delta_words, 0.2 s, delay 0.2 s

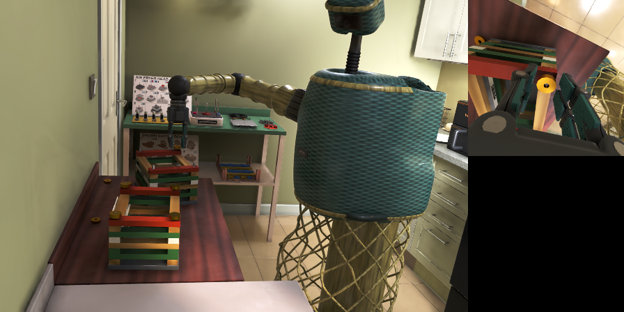R -192 454 1629, 5 98 -18, 96 1 27, 38. Base. Camera 626, 2 29 96, 100 -9 0

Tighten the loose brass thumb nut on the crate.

R right 1 down 1 near 1 tipaway 5 tipleft 1 B500500500
